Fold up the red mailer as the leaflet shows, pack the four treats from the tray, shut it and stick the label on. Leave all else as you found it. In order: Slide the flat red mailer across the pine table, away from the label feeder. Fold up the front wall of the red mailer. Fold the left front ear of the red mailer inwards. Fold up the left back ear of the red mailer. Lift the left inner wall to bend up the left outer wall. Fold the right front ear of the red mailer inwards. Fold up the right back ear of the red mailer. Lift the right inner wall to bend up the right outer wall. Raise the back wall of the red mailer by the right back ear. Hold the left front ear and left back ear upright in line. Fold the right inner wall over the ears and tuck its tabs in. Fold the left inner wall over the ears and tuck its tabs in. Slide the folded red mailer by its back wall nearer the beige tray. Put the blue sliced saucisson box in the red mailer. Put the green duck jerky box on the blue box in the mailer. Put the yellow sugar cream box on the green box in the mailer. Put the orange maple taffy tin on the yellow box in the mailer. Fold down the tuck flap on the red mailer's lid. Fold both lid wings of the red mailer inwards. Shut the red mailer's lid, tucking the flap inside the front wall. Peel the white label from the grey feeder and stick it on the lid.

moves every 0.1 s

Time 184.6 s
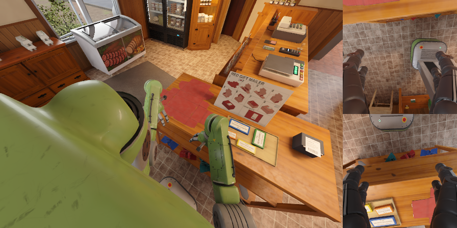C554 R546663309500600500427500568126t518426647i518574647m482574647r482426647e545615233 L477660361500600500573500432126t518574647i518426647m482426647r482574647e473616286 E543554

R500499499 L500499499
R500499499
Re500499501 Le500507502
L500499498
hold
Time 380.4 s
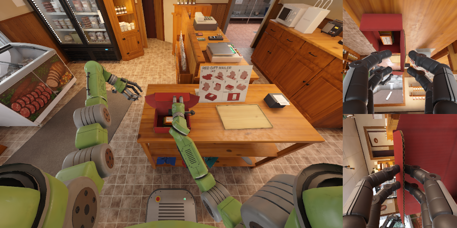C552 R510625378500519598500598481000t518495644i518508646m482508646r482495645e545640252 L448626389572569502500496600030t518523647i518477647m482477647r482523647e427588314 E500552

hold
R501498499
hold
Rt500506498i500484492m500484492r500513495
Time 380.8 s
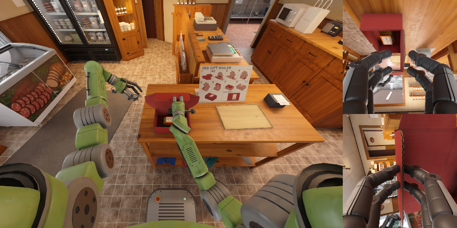C552 R509624378500521598500598479000t518495645i518508646m482508646r482494645e544638253 L447626389572569502500496600030t518523647i518477647m482477647r482523647e427588314 E500552

Rt500502499i500494497m500494497r500505498
Rt500499500i500501500m500501500r500499500
Ri500501500m500501500
Rt500498500i500501500m500502500r500498500
Rt500498500i500502500m500502500r500498500
Rt500495500i500505500m500505500r500494500
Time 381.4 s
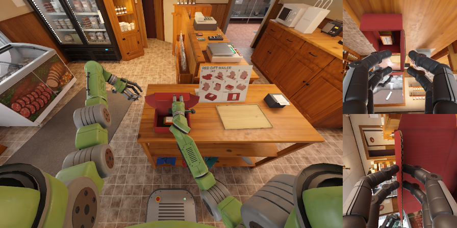C552 R509624378500521598500598479004t518491645i518511646m482511646r482491646e544638253 L447626389572569502500496600030t518523647i518477647m482477647r482523647e427588314 E500552

Rt500487501i500511500m500510500r500486500
Rt500483501i500511500m500511500r500483500
Rt500486500r500486500
Rt500496500r500496500
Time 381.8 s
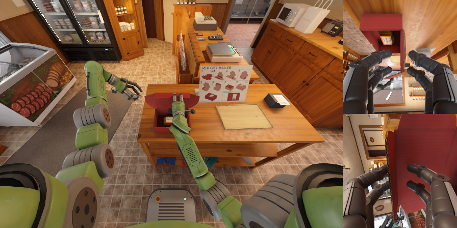C552 R509624377500521598500598479032t518474646i518522646m482522646r482474646e544638253 L447626389572569502500496600030t518523647i518477647m482477647r482523647e427588314 E500552

Rt500502500
Rt500499501i500499500m500499500r500500501
Rt500504499i500490498m500490498r500508499
Rt500510497i500484495m500484495r500516496
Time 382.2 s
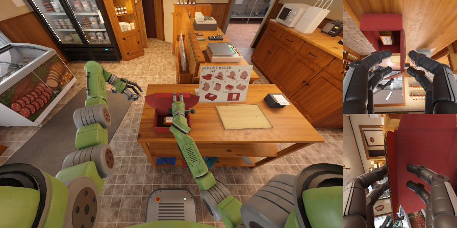C552 R509624378500521598500598479025t518477646i518518646m482518646r482477646e544638253 L447626389572569502500496600030t518523647i518477647m482477647r482523647e427588314 E500552

Rt500513496i500481493m500481493r500519494
Rt500506498i500491497m500492497r500510497
Rt500493503i500514504m500514504r500490503
Ri500519506m500519506r500485505
